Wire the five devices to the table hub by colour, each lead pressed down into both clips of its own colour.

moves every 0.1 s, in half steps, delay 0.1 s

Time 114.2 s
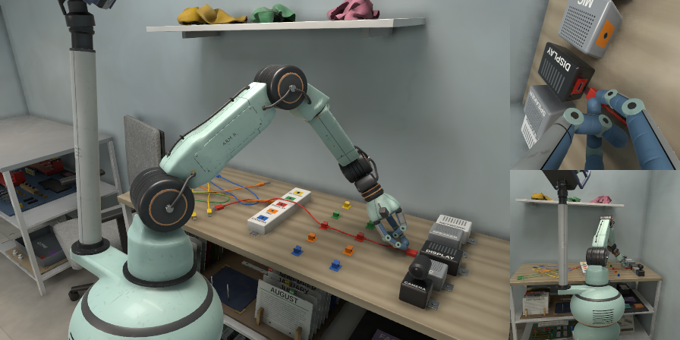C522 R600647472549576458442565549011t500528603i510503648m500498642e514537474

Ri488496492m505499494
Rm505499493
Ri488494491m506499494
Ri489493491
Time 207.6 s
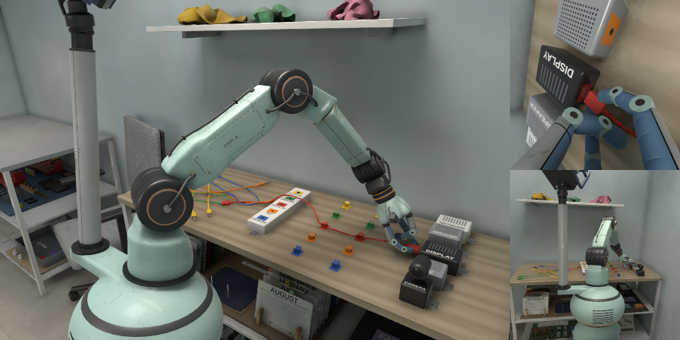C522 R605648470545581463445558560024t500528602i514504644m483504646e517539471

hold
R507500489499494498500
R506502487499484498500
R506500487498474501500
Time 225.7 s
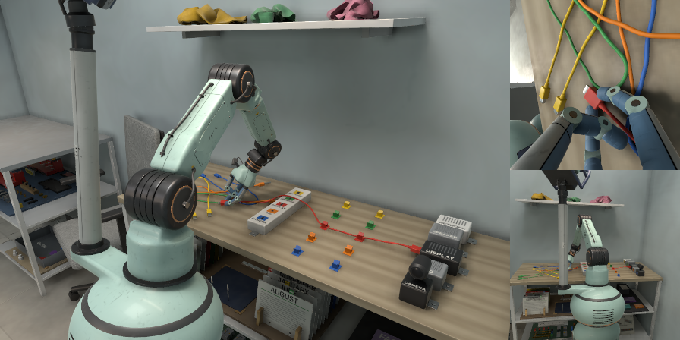C522 R469650555438579495578562505025t500528602i515503648m484504649e483539504

R498486501
R498470501
R500464500
R500468500
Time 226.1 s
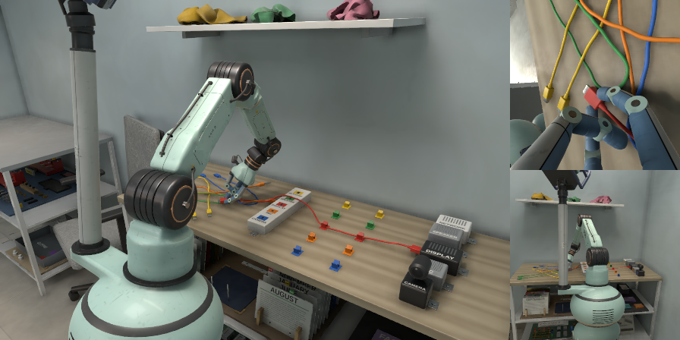C522 R469647555438579495579562505025t500528602i515503648m484504649e483537503

R500482500
hold
hold
Ri490500497m509500497
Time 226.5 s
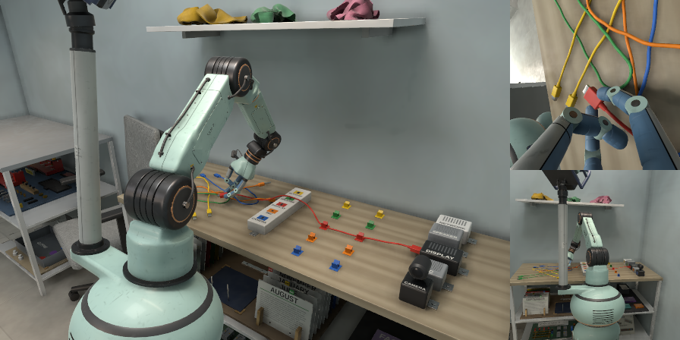C522 R469643555438579495579562505025t500528602i515503648m484504649e482534502

Ri482495490m518495490
hold
hold
Ri483499492m518498492
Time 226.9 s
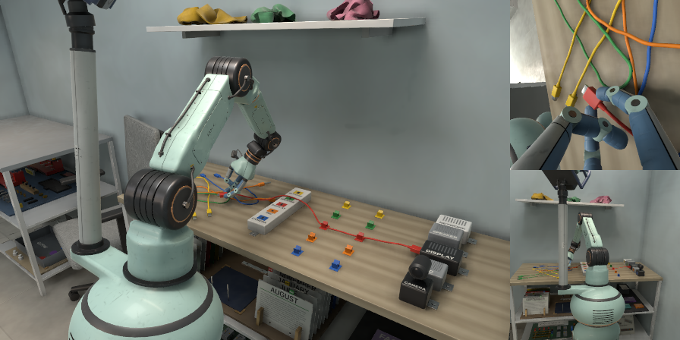C522 R469643555438579495578562505024t500528602i515501647m483502648e482534502

hold
hold
hold
hold
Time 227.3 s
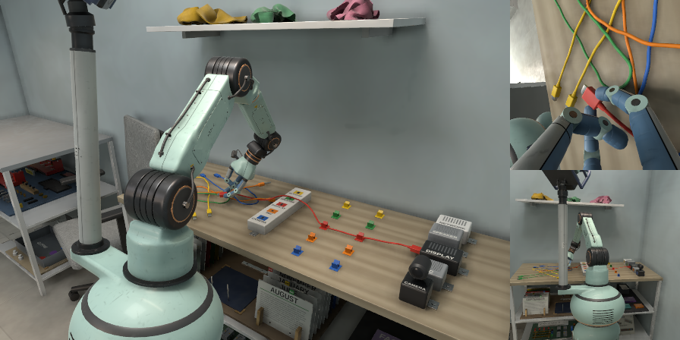C522 R469643555438579495578562505024t500528602i515501647m483502648e482534502

hold
Ri487501496m511501498
Ri480496488m520496489
Ri480496489
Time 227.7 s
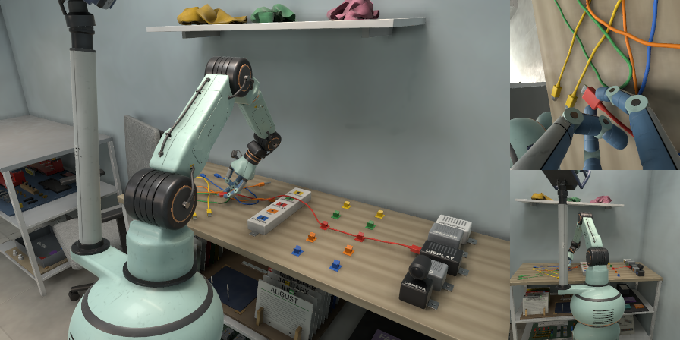C522 R469643555438579495578562505025t500528602i514502647m483503649e482534502

Ri481496489m521495488
Ri482499491m521497490
hold
hold
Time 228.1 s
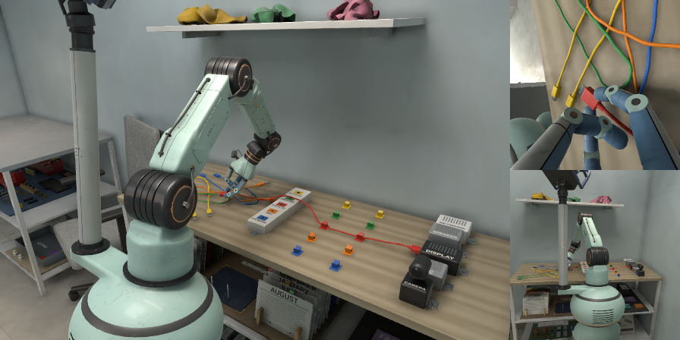C522 R469643555438579495578562505024t500528602i514499645m483501647e482534502

hold
hold
Ri479497488m520497490
Rm522496488
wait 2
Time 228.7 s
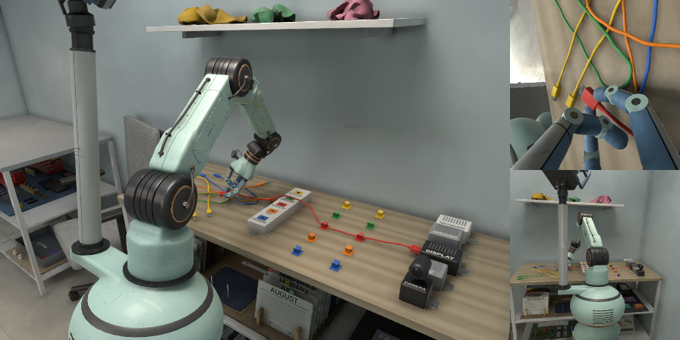C522 R469643555438579495578562505024t500528602i514498644m483501647e482534502

Ri480499490
hold
Ri480500490
hold
hold
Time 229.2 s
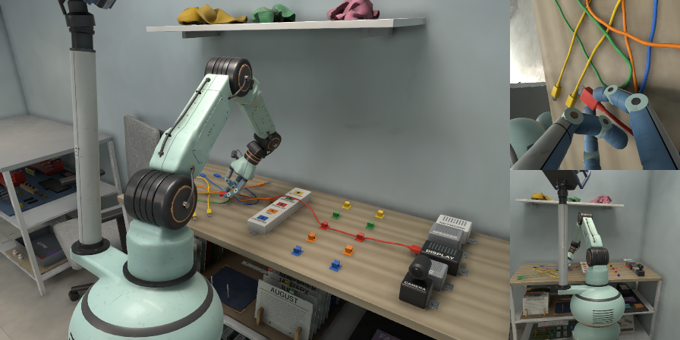C522 R469643555438579495578562505024t500528602i514498644m483501646e482534502

Ri485502496m513501498
Ri478497487m522496488
Rm523495487
hold
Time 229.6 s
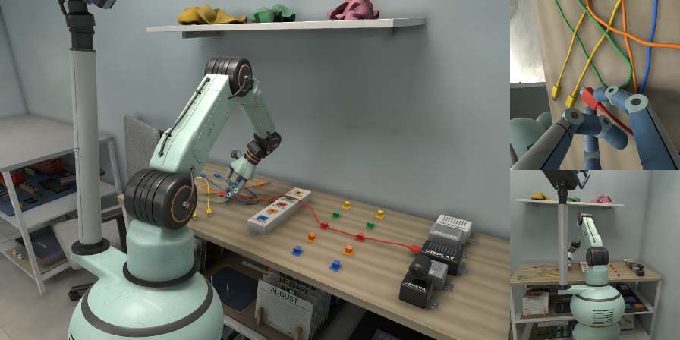C522 R469643555438579495578562505024t500528602i513499645m482502648e482534502

Ri479499488m523496488
Ri479501489
hold
hold
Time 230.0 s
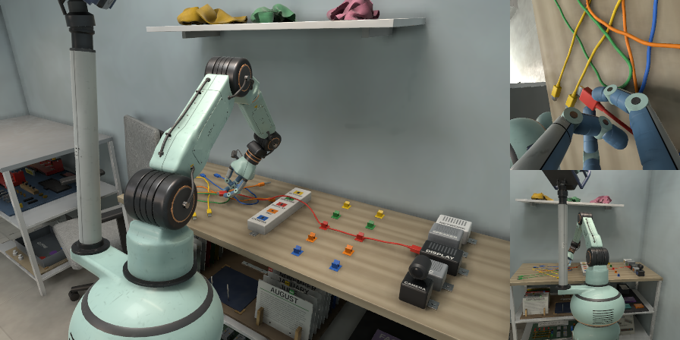C522 R469643555438579495578562505024t500528602i514497643m483500646e482534502

hold
hold
Ri484502495m513502498
Ri477498487m523496488
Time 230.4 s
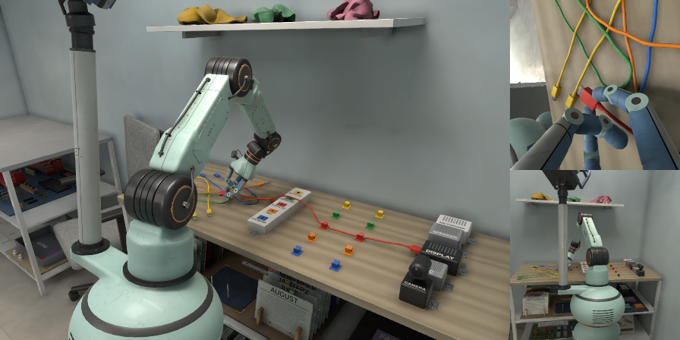C522 R469643555438579495578562505024t500528602i514497643m483501646e482534502

hold
Ri478497486
Ri478498487
hold
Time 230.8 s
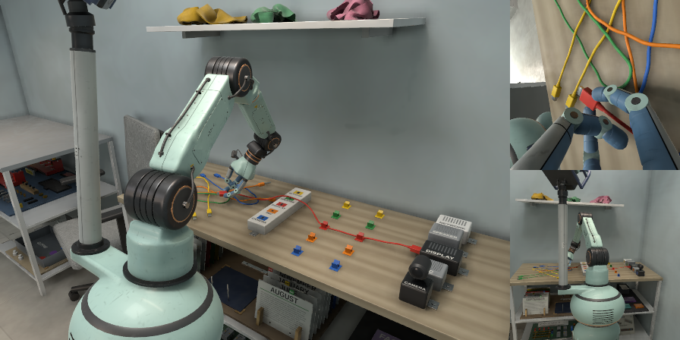C522 R469643555438579495578562505024t500528602i514496643m483501646e482534502

Ri478500488
hold
hold
hold
R504472499
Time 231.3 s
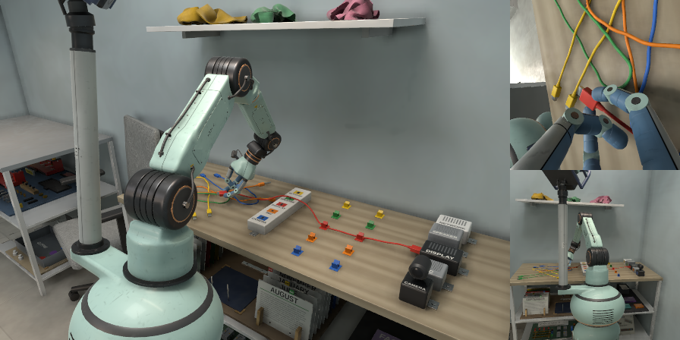C522 R469643555438579495578562505024t500528602i514496643m483501646e482534502

R511446496499502496500
R524432489493508481500
R536432483487514464500
R544438480483518453500
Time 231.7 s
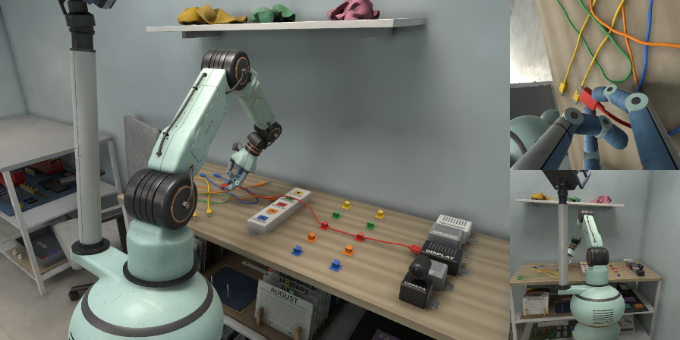C522 R472634554443582495582557502024t500528602i514496643m483501646e480527497

R548452479482518449500
R550458480482518449500
R550462480482520449500
R548466481482520449500
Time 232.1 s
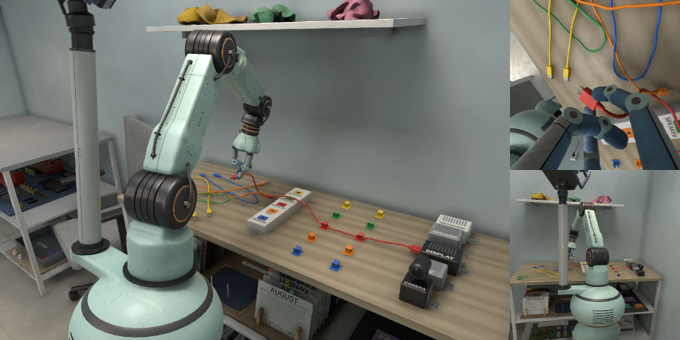C522 R483623549475596490596523484024t500528602i514496643m483501646e472516488

R549470483482518449500
R552472484481518447500
R552476484483520447500
R554480485483520447500
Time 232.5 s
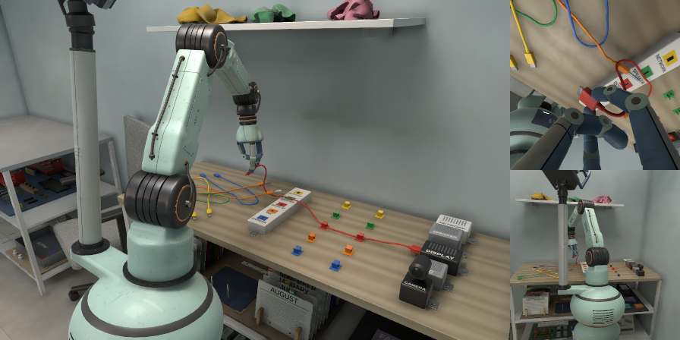C522 R495616545510597478594484470024t500528602i514496643m483501646e468514486

R556484484481518447500
R560488485481520447500
R563492486482520449500
R566506483482520449500
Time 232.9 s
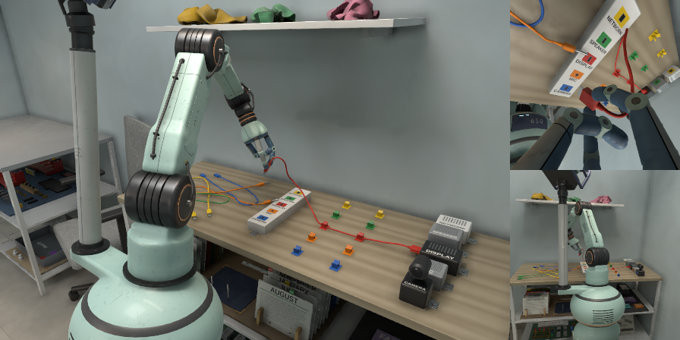C522 R509611541541583463575446461024t500528602i514496643m483501646e466517491

R564522482482518449500
R528552488486512467500
R492576496492506484500
R478576499
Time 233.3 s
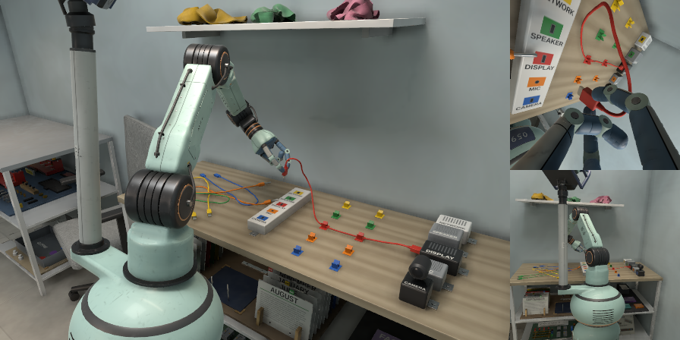C522 R521616537559561448548421461024t500528602i514496643m483501646e469527502

R480568498
R487558498
R494546500
R498526501
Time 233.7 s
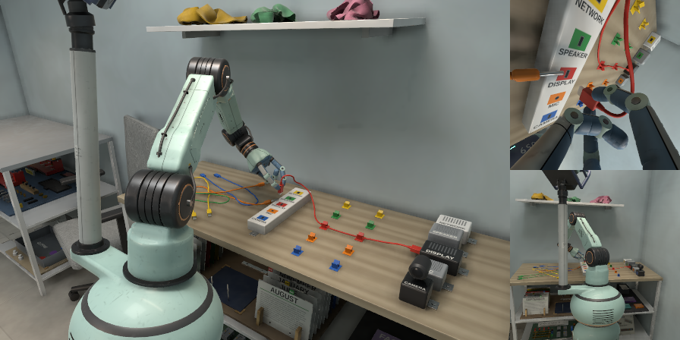C522 R517631537560559446545419462024t500528602i514496643m483501646e468535508

R500508500
hold
hold
R502502499503502497500
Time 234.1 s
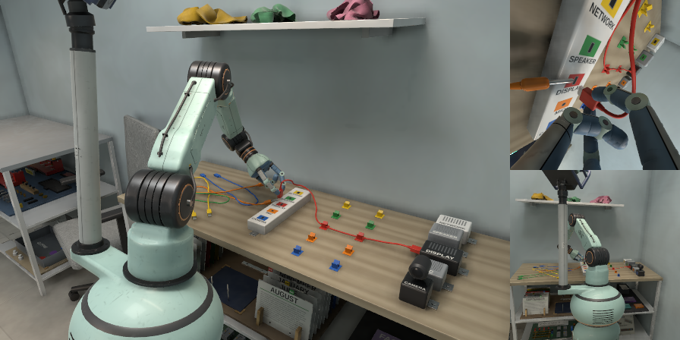C522 R517634537560559446545419462024t500528602i514496643m483501646e468537510

R503506497506506494500
R503506497506510492500
R503506497504510492500
R503506497504508492500
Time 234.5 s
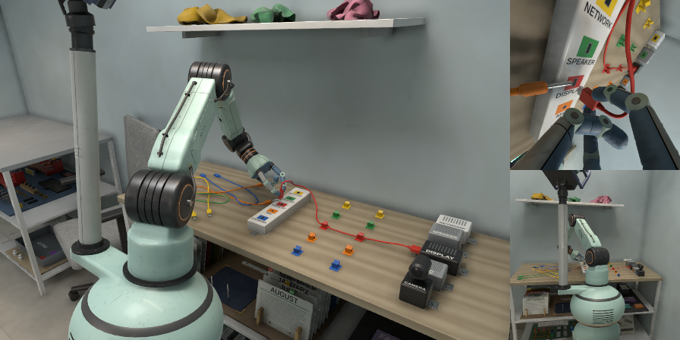C522 R517635537560558446540419457024t500528602i514496643m483501646e469538510

R503506497506508494500
R501508497
R500510500
R498512501499500498500
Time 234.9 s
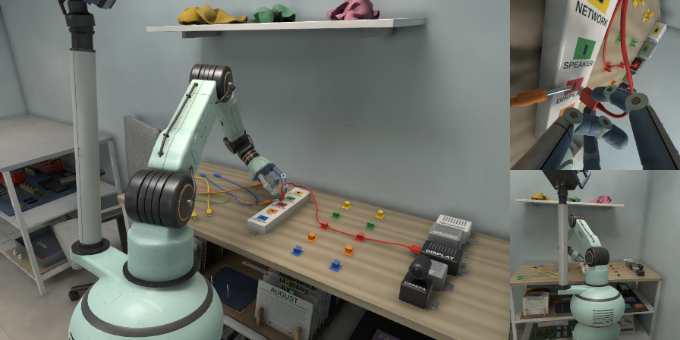C522 R518636536560558444534419453024t500528602i514496643m483501646e469539511

R500512500
R500512500
R500510500
hold
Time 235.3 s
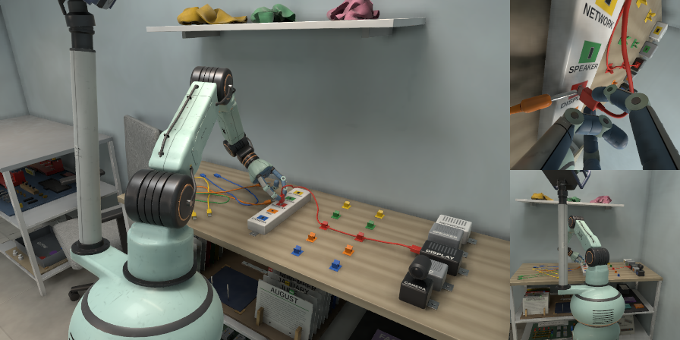C522 R518639536560557444534418453024t500528602i514496643m483501646e469541512

hold
hold
R500506500501506502500
R500506500501510502500
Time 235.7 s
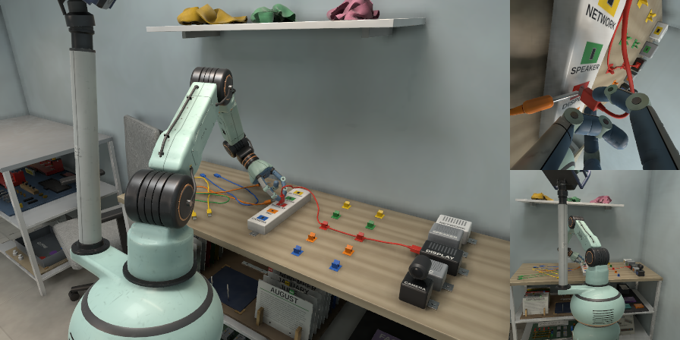C522 R517639536560557444534418453024t500528602i514497643m483502646e469542512

R503506501500510500500
R503506501500508500500
R500508500500500500500
R499508498500490500500
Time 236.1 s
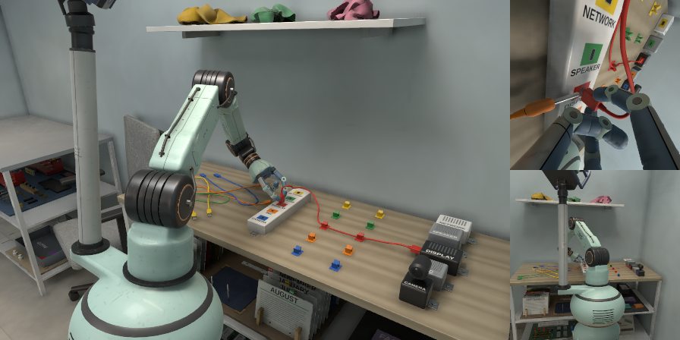C522 R517640537556557441531419451024t500528602i514498643m484503646e470544513

R499508498500484500500
R499508498500482500500
R499508498501486502500
R499508498501492502500
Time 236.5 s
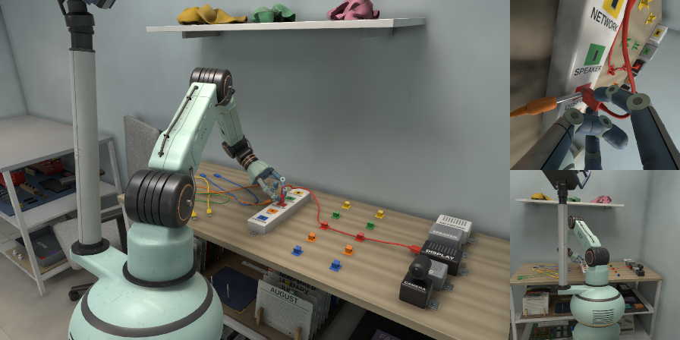C522 R517640537562557446535418454024t500528602i514499644m484504646e469541512

R502510499500500500500
R503510501500508500500
R503510501499510503500
R504508499499508503500
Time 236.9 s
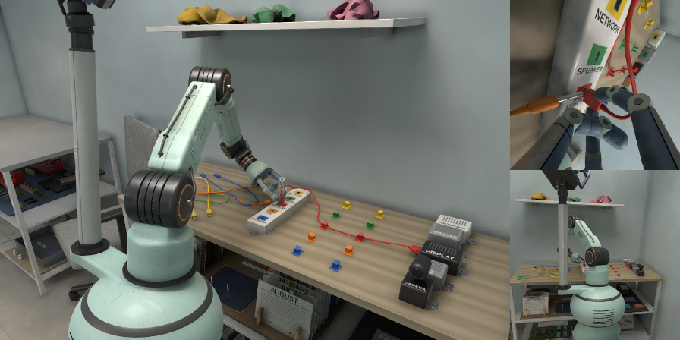C522 R517640537563557447535419454024t500528602i514500644m484505646e468542512

R503508497500504500500
hold
hold
hold
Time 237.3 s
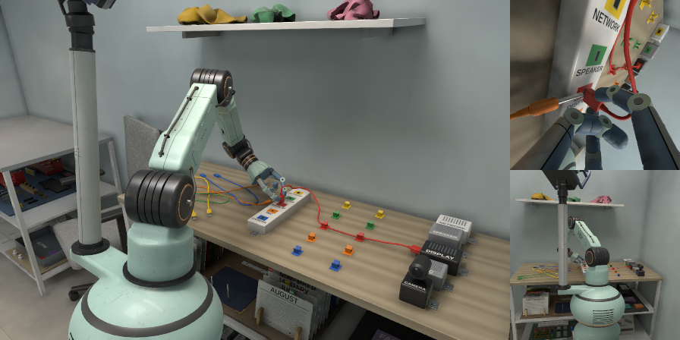C522 R517640537560557444534418453024t500528602i514500644m484505646e469543513

R504508501494500506500
R504510501489500510500
R504510501485500512500
R504510501485500512500
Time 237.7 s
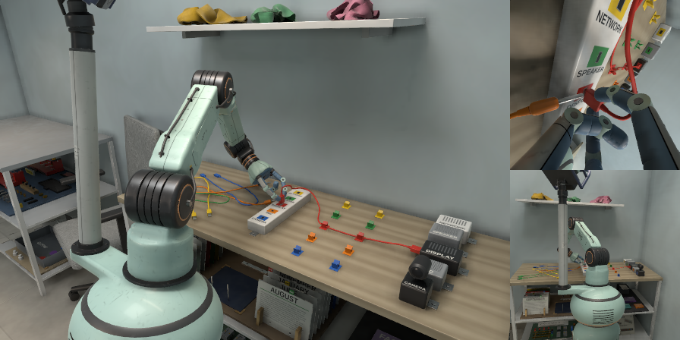C522 R517641537559557442537418456024t500528602i515500644m484505646e470544514

R504510499
hold
R501510496505500496500
R498510494512500492500
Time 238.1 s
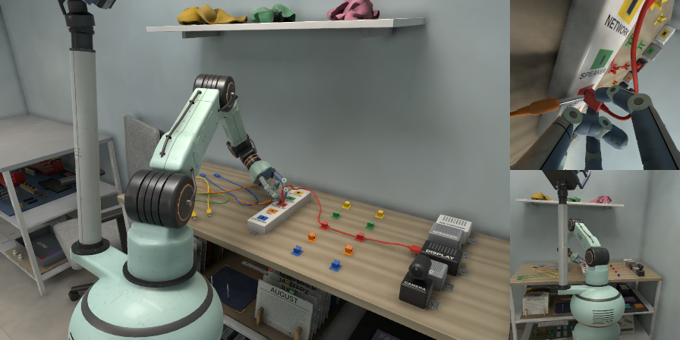C522 R517641538556556439541417462024t500528602i515500644m484505646e470547515

R497510492521500486500
R497510491526500482500
R497510492524500485500
R500512494518500490500
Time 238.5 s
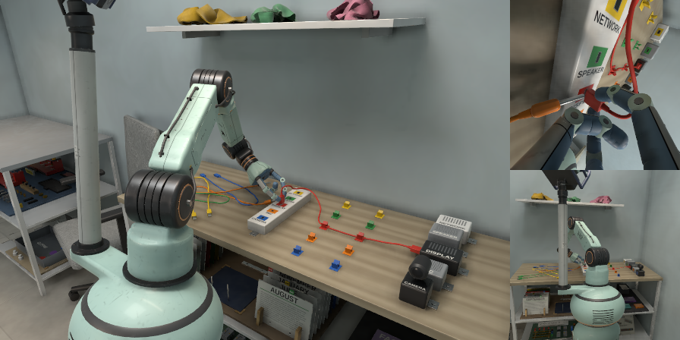C522 R517641537562557446532419451024t500528602i515500644m485507646e469542513

R501512496509500495500
hold
R504512501495500504500
R505512502487500511500
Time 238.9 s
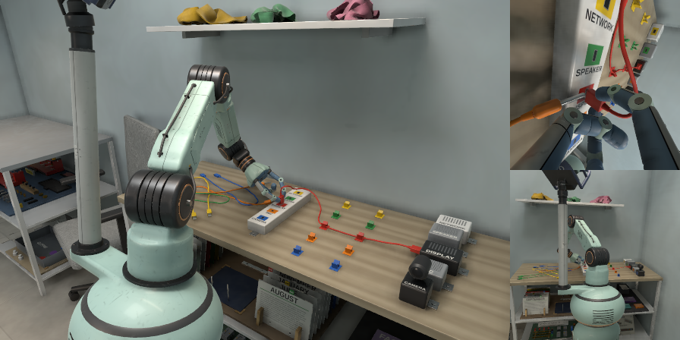C522 R516641537565558451527422444024t500528602i516500644m486507646e468540512

R507514502479500518500
R509514501476500521500
R507514502477500519500
R504516501482500515500
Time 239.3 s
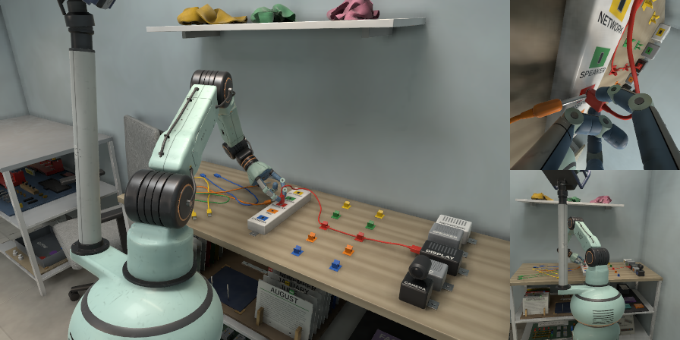C522 R517641537559557443536418455024t500528602i516501644m486508646e469544514

R504516499490500508500
hold
R502512493505500496500
R502512493514500491500
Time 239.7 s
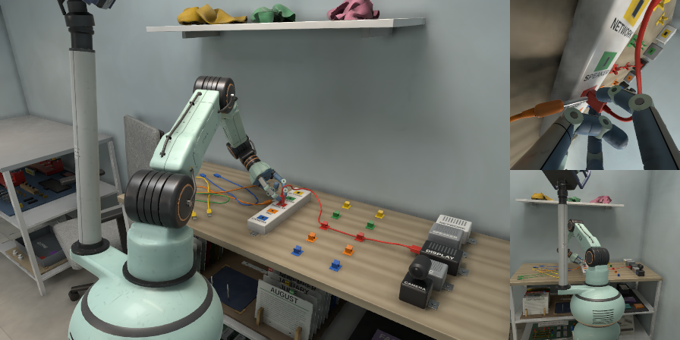C522 R517642538556555438540417462025t500528602i515502644m485508646e470548516

R499512492521500486500
R497510491526500482500
R499510492524500485500
R500510494518500490500
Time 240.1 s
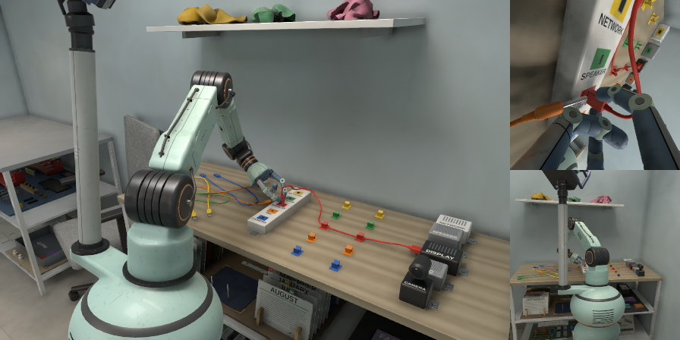C522 R517642537562557446531419451025t500528602i516501644m486509646e469543513

R501512496509500495500
hold
R504510499496500506500
R504512499489500510500
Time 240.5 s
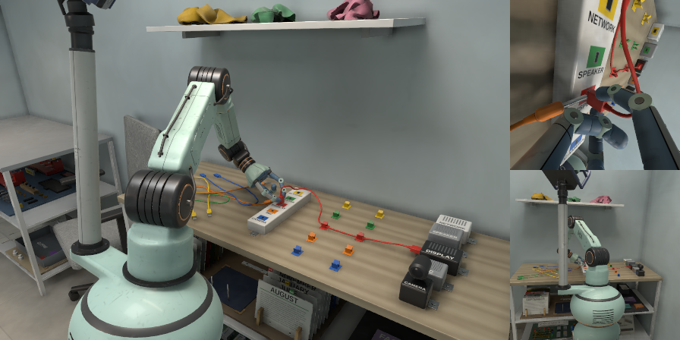C522 R516642537565557450527421444025t500528602i516500644m487509645e468541512

R506512500485498512500
R506512500485498512500
R504512499493500509500
hold
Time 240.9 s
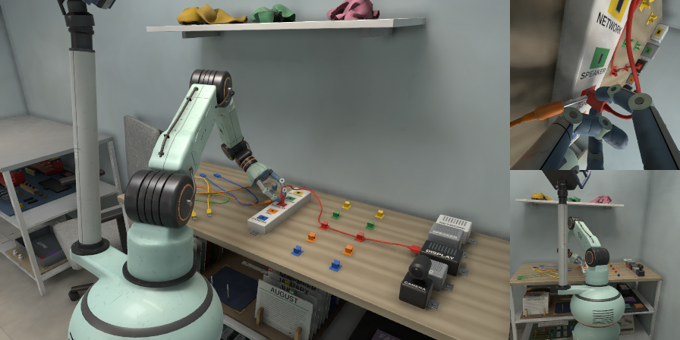C522 R517642537561557445533419452025t500528602i516500644m486509645e469544514

hold
hold
R503512497494500506500
R506512498487500511500
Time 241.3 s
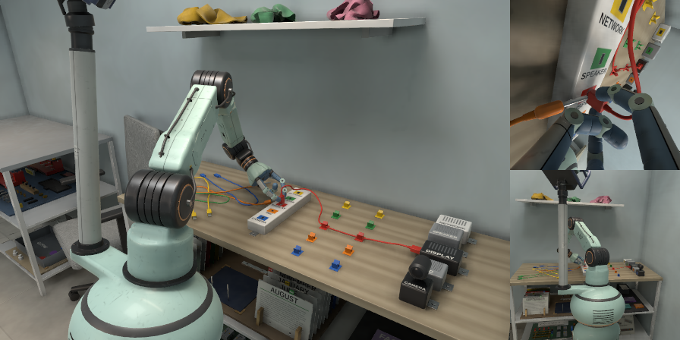C522 R517642537560557445534419453024t500528602i516500644m486509645e469544514

R506514498485500512500
R503514497485500512500
R502514495
hold
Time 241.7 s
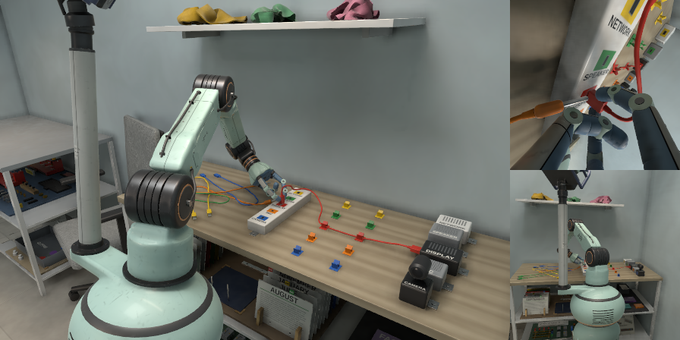C522 R517642538556556439539417461025t500528602i516501644m486508646e470547515

R502512493506500498500
R501512491513500493500
R499510492521500486500
R497510492526500482500
